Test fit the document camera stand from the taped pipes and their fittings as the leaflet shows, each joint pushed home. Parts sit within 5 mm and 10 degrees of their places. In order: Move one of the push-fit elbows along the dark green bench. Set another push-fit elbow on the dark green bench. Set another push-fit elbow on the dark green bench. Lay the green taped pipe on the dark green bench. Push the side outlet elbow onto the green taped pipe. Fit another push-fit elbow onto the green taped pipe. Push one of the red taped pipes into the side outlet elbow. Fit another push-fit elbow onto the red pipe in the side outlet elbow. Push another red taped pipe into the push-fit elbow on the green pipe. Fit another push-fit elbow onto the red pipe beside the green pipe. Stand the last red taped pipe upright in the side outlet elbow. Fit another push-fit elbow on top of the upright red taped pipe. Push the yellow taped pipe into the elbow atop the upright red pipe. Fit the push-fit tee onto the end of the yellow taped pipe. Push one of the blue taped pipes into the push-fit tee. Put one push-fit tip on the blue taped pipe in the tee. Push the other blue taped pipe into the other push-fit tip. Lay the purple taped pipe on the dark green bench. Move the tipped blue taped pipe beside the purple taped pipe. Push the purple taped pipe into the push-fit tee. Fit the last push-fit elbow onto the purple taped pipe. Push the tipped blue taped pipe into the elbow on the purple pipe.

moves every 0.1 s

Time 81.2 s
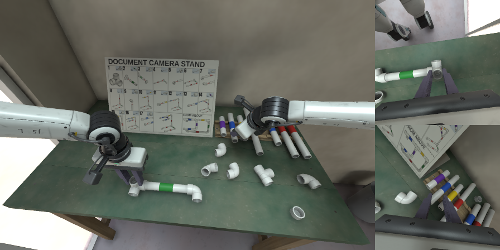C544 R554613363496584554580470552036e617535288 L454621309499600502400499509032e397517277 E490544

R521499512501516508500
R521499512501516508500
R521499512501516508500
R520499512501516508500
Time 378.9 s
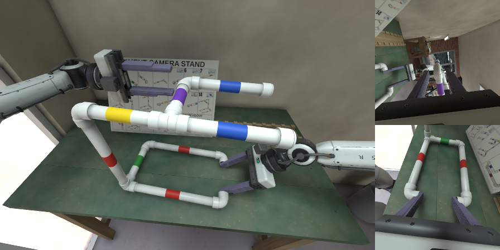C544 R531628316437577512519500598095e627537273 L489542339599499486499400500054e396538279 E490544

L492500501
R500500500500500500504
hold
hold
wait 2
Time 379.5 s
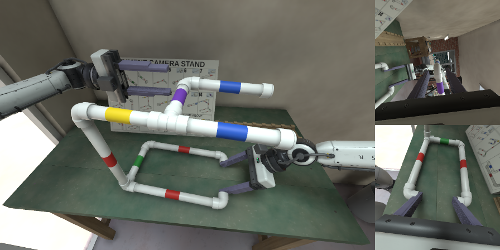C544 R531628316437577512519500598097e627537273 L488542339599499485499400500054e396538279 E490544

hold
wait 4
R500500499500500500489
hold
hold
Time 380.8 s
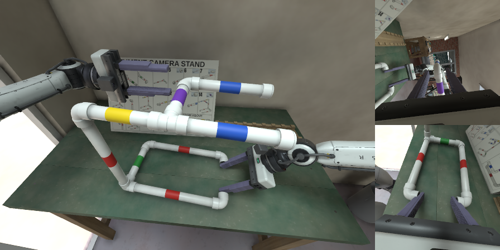C544 R531628316437577512519500598086e627537273 L488542339599499485499400500054e396538279 E490544

R503496500 L495503499503500500503
R507492499 L488506499506500500500
R513485497 L478511498509499501500
R518479496 L469516497513498502500
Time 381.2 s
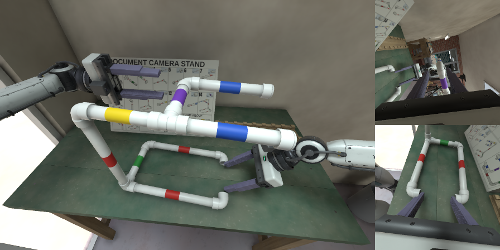C544 R535623315437577512519500598086e630536268 L481546339599501486500401489057e393539277 E490544

R524475496 L464518496516499502500
R528473496 L462520496517499502500
R532471495 L461520496517498502500e485502487
R534470495 L461520496517498502500
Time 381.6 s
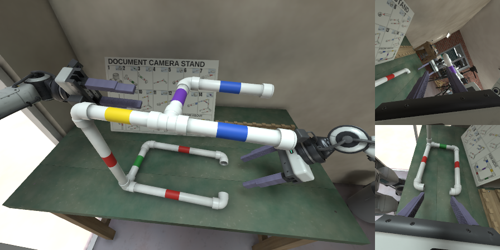C544 R549610313437577512519500598086e635536251 L464554337599507491503407464057e386541270 E490544

R528476495 L462519496518499502500
R520484497 L463520495517499502500
R510492500 L465520494517498501500
L468521491517498501500
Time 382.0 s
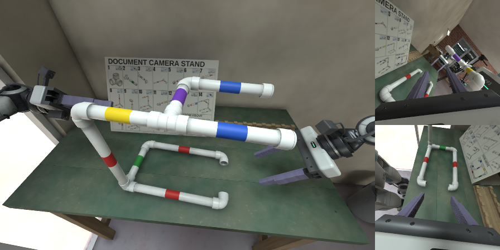C544 R556604312437577512519500598086e637536241 L447563334599511496507420440057e381544264 E490544

L472522488517499502500
L475522485517499502500
L479522482517498502500
L482523480517498502500
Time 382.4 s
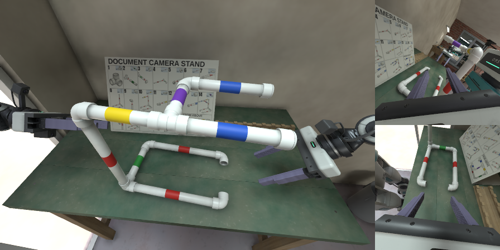C544 R556604312437577512519500598086e637536241 L437573327599515502511439422057e375548254 E490544

L484524479517499502500
L485524478517499502500
L485523478517498502500
L484523478518498502500e491502474
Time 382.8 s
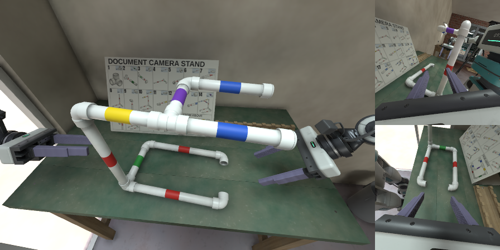C544 R556604312437577512519500598086e637536241 L430584318598516509515462409057e369550241 E490544

L484523478518499502500e493500477
L485523478517499502500
L485523478517498502500
L485522478516498501500
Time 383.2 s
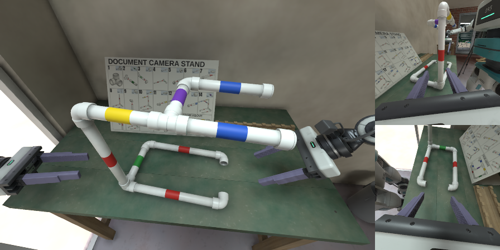C544 R556604312437577512519500598086e637536241 L423594308597515517518488402057e366551231 E490544

L488518483513499501500
L492512489509500501500
L496506494505500501500
hold
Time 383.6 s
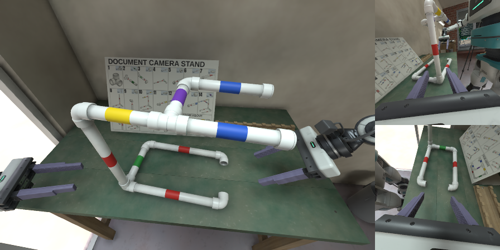C544 R556604312437577512519500598086e637536241 L420599303597514519519500402057e366552226 E490544

hold
hold
hold
hold
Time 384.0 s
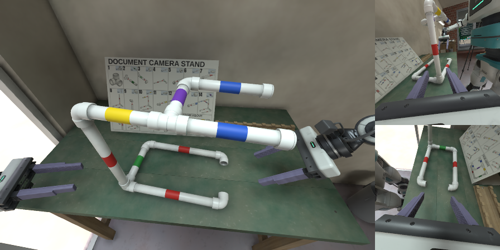C544 R556604312437577512519500598086e637536241 L420599303597514519519500402057e366552226 E490544

hold
hold
hold
hold
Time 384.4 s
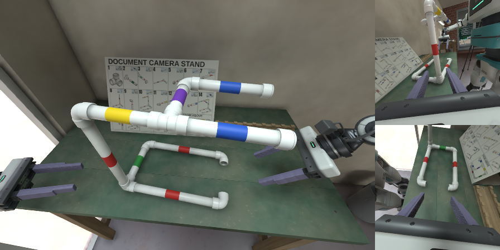C544 R556604312437577512519500598086e637536241 L420599303597514519519500402057e366552226 E490544

done
